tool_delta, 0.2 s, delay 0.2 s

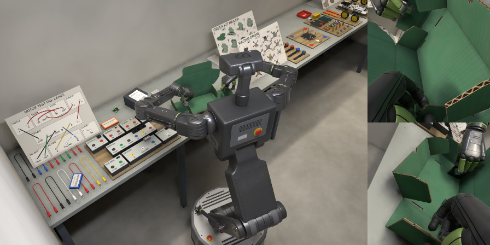R 244 1318 1643, -3 100 -2, -93 -4 -37, 9, tips 17 30 106, 18 64 108, 6 43 74, -10 40 65, -21 39 59. L -24 1336 1582, -19 92 34, -84 3 -54, 0, tips 18 -37 105, 19 -52 107, 7 -45 61, -10 -43 56, -22 -42 51. Base. Camera 2212, -2 69 72, 100 3 0

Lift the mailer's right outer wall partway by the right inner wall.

R499499502500500500494t500503499i501496499m500500500r500500500l500500500 L509502517499501502500t502479487i503518487m500500502r500501500l500500500 B500500500
